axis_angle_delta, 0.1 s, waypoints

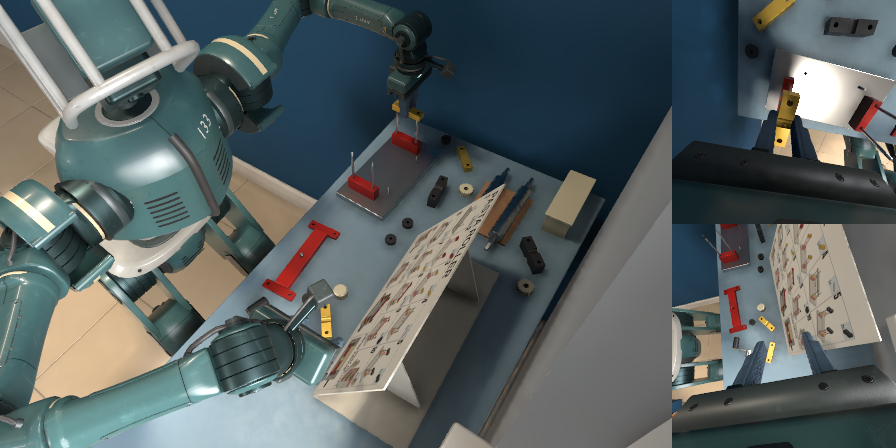R 457 -90 278, -7 57 -82, 100 5 -5, 50. L 240 523 143, -2 4 -100, -4 -100 -4, 20. Base. Camera 698 -301 950, -40 45 -80, 81 59 -7

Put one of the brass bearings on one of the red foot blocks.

right position: 0.0 0.0 0.0; rotation: 0.34 0.82 -0.46 0.5
left position: 0.1 -0.1 -0.1; rotation: -0.92 -0.37 -0.09 0.6; gripper: 1.0
base: 0.0 0.0 0.0
